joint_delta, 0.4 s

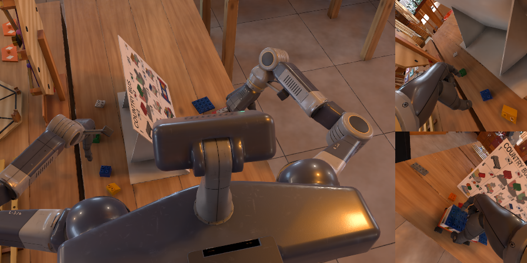R joints 44 78 -75 68 106 -93 -79, 512 -214 118, 2 -7 -100, -23 97 -8, 43, tips 14 4 122, 15 79 123, 6 44 68, -10 42 60, -21 40 53. L joints 65 90 -95 103 68 -53 35, 522 258 113, 0 0 -100, -98 18 0, 48, tips 15 -3 124, 15 -90 125, 6 -43 74, -10 -40 66, -21 -39 59. Torso joints 486. Base. Camera -319 101 1129, 63 -13 -77, -21 -98 0

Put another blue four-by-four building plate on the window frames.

R501564541509535475591506t502499502i501510503m500500506r500498505l500499504 L501501501501500500500501t500500500i500500500m500500499r500500500l501500499 B500500500
